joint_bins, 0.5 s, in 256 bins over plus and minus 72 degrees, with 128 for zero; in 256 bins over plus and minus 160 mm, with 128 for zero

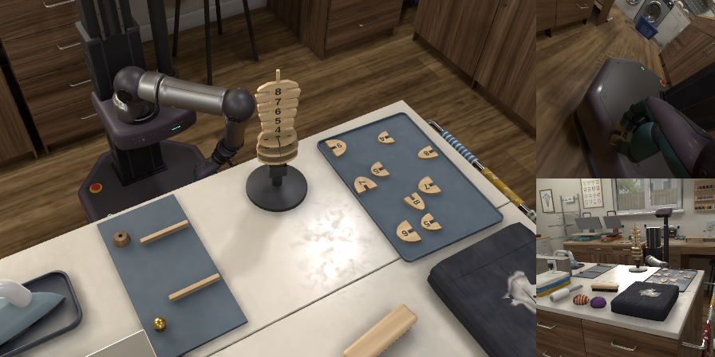R joints -42 88 25 105 119 -50 38, 157 171 289, -1 -3 -100, -19 -98 3, 22, tips 15 27 124, 21 66 125, 4 62 124, -12 60 121, -28 62 109. Torso joints 373. Base. Camera 1468 -357 1950, -56 34 -75, 51 86 1

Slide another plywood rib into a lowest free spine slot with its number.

125 126 129 119 125 116 111 19 128 128 128 128 128 128 128 128 128 128 128 128 128 128 128 128 128 128 128
